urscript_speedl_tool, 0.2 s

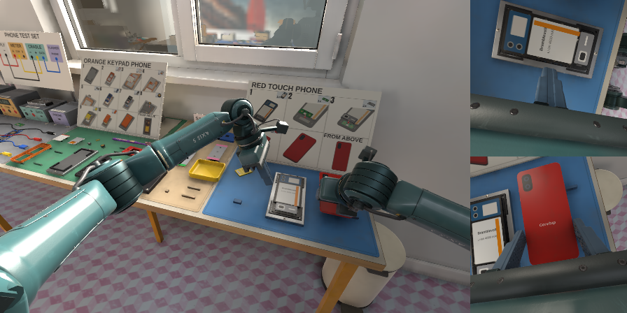R 254 398 388, 18 77 61, 96 0 -29, 73. L 91 392 453, 42 90 -12, -29 1 -96, 0. Base. Head 17 35. Camera 1169, 0 57 82, 100 0 0

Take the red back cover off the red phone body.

speedl(in_tool([-0.036, 0.068, 0.057, 0.00, 0.00, 0.00]), a=5) # right
rq_move(108) # right
speedl(in_tool([0.009, 0.009, -0.024, 0.02, 0.19, 0.00]), a=5) # left
rq_move(255) # left
set_base([0.000, 0.000, 0.00])
set_head([0.00, 0.00])
